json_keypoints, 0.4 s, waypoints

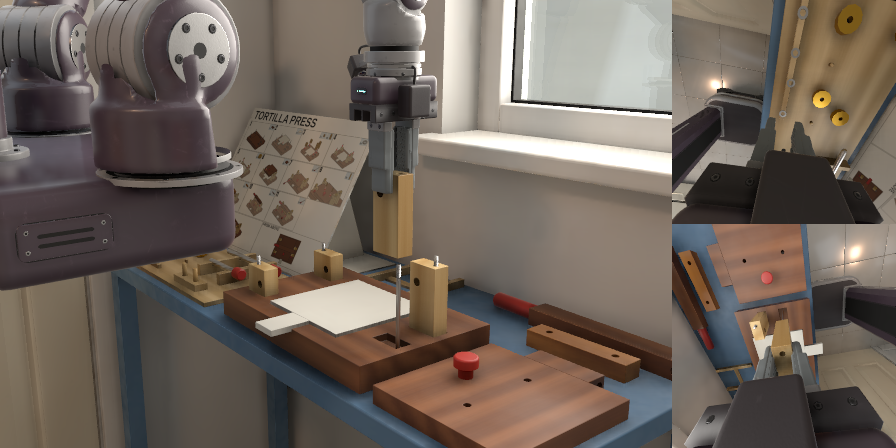R 363 -142 245, 0 0 -100, -100 -1 0, 24. L 298 432 62, 0 -1 -100, 100 1 0, 25. Base. Camera -213 -820 409, 57 79 -24, 81 -59 -1
{"right": {"points": [362.8, -142.0, 364.5, 384.8, -142.2, 244.6, 341.2, -142.6, 244.5]}, "left": {"points": [298.2, 434.0, 181.6, 320.2, 432.6, 61.5, 275.1, 432.1, 61.7]}, "base": [0.0, 0.0, 0.000]}

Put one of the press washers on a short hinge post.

{"right": {"points": [362.6, -142.1, 365.0, 372.8, -142.6, 245.0, 352.8, -142.8, 245.0]}, "left": {"points": [297.2, 436.9, 169.0, 319.0, 436.8, 48.9, 273.9, 436.3, 49.1]}, "base": [0.0, 0.1, 0.000]}
